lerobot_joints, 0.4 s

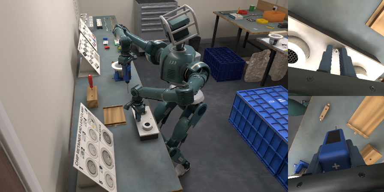R joints 125 38 -97 112 -59 94 -42, 360 -122 268, -1 -1 -100, 90 44 -1, 42. L joints 103 35 -111 108 -84 74 66, 427 128 68, 0 1 -100, -6 -100 -1, 16. Torso joints 327. Base. Camera 950 1037 971, -44 -70 -57, -85 53 0
{"right_j1.pos": 125.0, "right_j2.pos": 37.7, "right_j3.pos": -96.8, "right_j4.pos": 112.2, "right_j5.pos": -58.5, "right_j6.pos": 94.0, "right_j7.pos": -42.1, "right_grip.pos": 38, "left_j1.pos": 103.3, "left_j2.pos": 35.1, "left_j3.pos": -111.1, "left_j4.pos": 108.1, "left_j5.pos": -83.6, "left_j6.pos": 74.4, "left_j7.pos": 66.5, "left_grip.pos": 15, "t1.pos": 326.7, "forward.pos": 0.0, "left.pos": 0.0, "turn_left.pos": 0.0}

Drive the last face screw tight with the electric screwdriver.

{"right_j1.pos": 124.3, "right_j2.pos": 22.3, "right_j3.pos": -94.4, "right_j4.pos": 98.5, "right_j5.pos": -57.4, "right_j6.pos": 94.3, "right_j7.pos": -39.7, "right_grip.pos": 29, "left_j1.pos": 109.1, "left_j2.pos": 46.0, "left_j3.pos": -108.8, "left_j4.pos": 114.9, "left_j5.pos": -80.2, "left_j6.pos": 80.4, "left_j7.pos": 62.3, "left_grip.pos": 15, "t1.pos": 326.8, "forward.pos": 0.0, "left.pos": 0.0, "turn_left.pos": 0.0}
